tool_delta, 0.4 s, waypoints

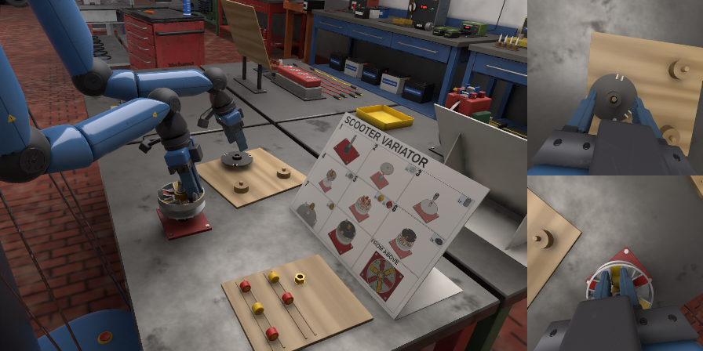R -154 502 817, 26 97 -2, -7 0 -100, 18. L -65 514 1134, 29 94 18, 54 -1 -84, 60. Base. Camera 599, 2 49 87, 100 -4 0

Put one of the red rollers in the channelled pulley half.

R507500475 L500500500 B500500500
